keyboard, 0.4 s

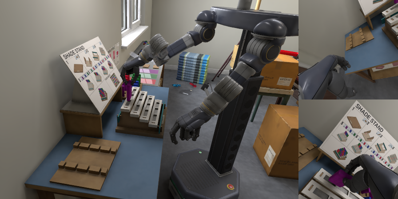R -81 388 897, -9 100 1, -99 -9 9, 11, tips 16 34 124, 23 60 125, 7 60 125, -10 43 56, -22 41 51. L 154 463 567, 0 100 0, 98 0 18, 58, tips 15 -10 124, 24 -84 126, 7 -83 126, -10 -40 66, -21 -39 60. Base. Camera 644, 2 47 88, 100 -5 0

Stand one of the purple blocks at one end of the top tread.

R> a2 f8 s13 e3 x11
